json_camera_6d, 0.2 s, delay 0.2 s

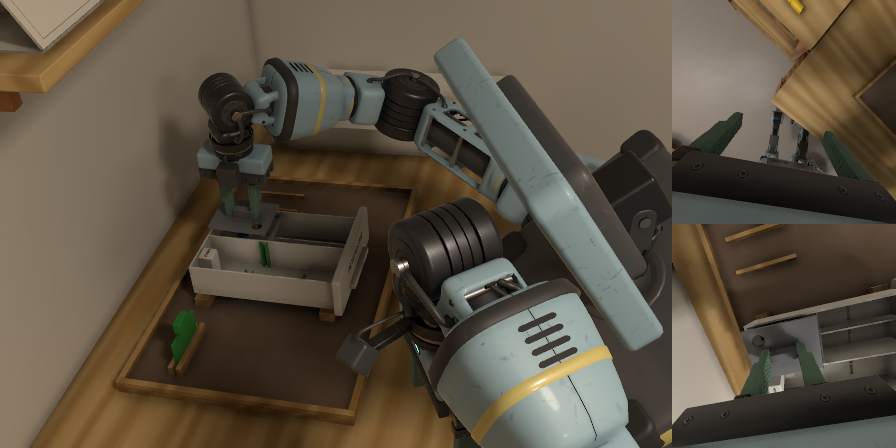R -156 -27 1371, 5 76 65, 97 12 -21, 35. L 101 186 778, 7 80 60, -23 -57 79, 110. Base. Camera 903, -7 -80 -60
{"right": {"position": [-0.156, -0.027, 1.371], "rotation": [0.237, -0.643, 0.728, 0.970, 0.121, -0.208], "gripper": 0.035}, "left": {"position": [0.101, 0.186, 0.778], "rotation": [-0.970, 0.195, -0.147, -0.234, -0.570, 0.788], "gripper": 0.110}, "base": [0.000, 0.000, 0.000]}

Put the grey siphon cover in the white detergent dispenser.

{"right": {"position": [-0.156, -0.025, 1.373], "rotation": [0.233, -0.644, 0.728, 0.971, 0.119, -0.205], "gripper": 0.000}, "left": {"position": [0.101, 0.187, 0.777], "rotation": [-0.970, 0.195, -0.147, -0.234, -0.570, 0.788], "gripper": 0.110}, "base": [0.000, 0.000, 0.000]}
